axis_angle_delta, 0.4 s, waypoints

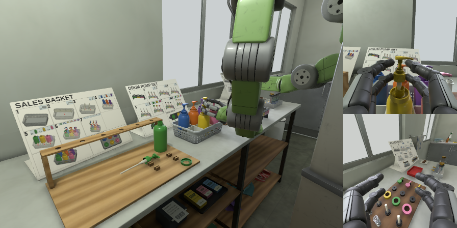R 655 -347 1062, 80 -55 -25, -57 -82 0, 68, tips 19 -42 147, 18 42 147, -18 42 147, -18 -42 147. L 492 33 1024, 91 33 25, 34 -94 0, 22, tips 18 19 147, 18 -19 146, -18 -20 147, -18 19 147. Base. Camera -284 589 1276, 86 -40 -31, -42 -91 0

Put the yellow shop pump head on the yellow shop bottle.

right position: 0.0 0.0 0.0; rotation: -0.96 -0.27 0.01 0.1; gripper: 6.8; thumb: 0.0 0.0 0.0; index: 0.0 0.0 0.0; middle: 0.0 0.0 0.0; ring: 0.0 0.0 0.0
left position: 0.0 -0.1 -1.3; rotation: -0.30 0.93 -0.19 0.3; gripper: 2.2; thumb: 0.0 0.0 0.0; index: 0.0 -0.1 0.1; middle: 0.0 1.3 -0.5; ring: 0.0 -1.2 -0.5
base: 0.0 0.0 0.0
